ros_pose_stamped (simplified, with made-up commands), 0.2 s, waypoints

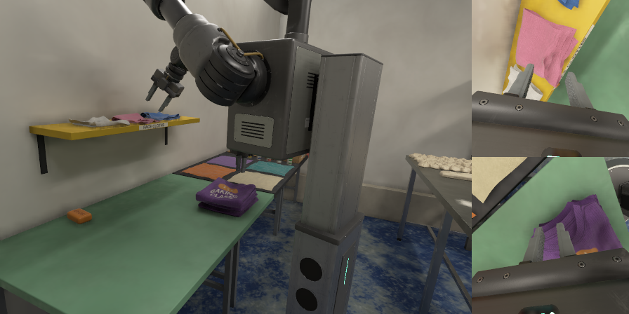R 411 -252 120, 0 0 -100, -99 11 0, 22. L 580 93 408, 56 20 -80, -70 -41 -59, 54. Base. Camera -348 716 467, 62 -75 -23, -76 -64 6
right_pose: {position: {x: 0.4114, y: -0.2517, z: 0.1195}, orientation: {x: -0.665, y: 0.747, z: -0.002, w: 0.000}}
right_gripper: {position: 0.0220}
left_pose: {position: {x: 0.5796, y: 0.0929, z: 0.4084}, orientation: {x: -0.815, y: 0.488, z: -0.199, w: 0.241}}
left_gripper: {position: 0.0539}
base: {forward: 0.0000, left: 0.0000, turn_left: 0.000}

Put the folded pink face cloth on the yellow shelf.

right_pose: {position: {x: 0.4114, y: -0.2516, z: 0.1196}, orientation: {x: -0.665, y: 0.747, z: -0.002, w: 0.000}}
left_pose: {position: {x: 0.5848, y: 0.0969, z: 0.4073}, orientation: {x: -0.855, y: 0.430, z: -0.200, w: 0.211}}
base: {forward: -0.0001, left: 0.0000, turn_left: 0.000}
